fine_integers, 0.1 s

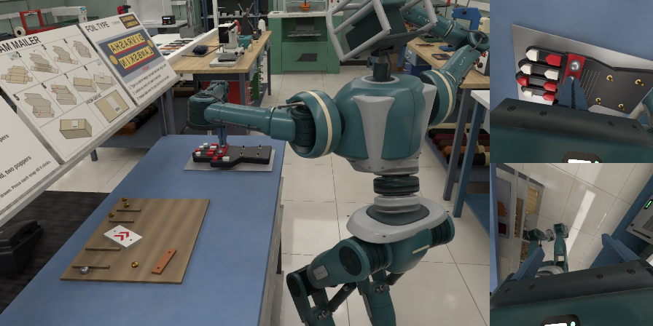R 311 -311 321, 0 0 -100, 0 -100 0, 110. L 541 271 68, 0 1 -100, -56 -83 -1, 3. Base. Camera -787 800 646, 82 -38 -43, -44 -90 -5
31052,-31074,32097,-31386,13,-32,11000,54115,27069,6808,-29932,9221,31,304,0,0,0

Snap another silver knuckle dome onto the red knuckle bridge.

31201,-31022,32133,-31393,10,-3,11000,54123,27073,6959,-29949,9248,168,652,9,7,-1
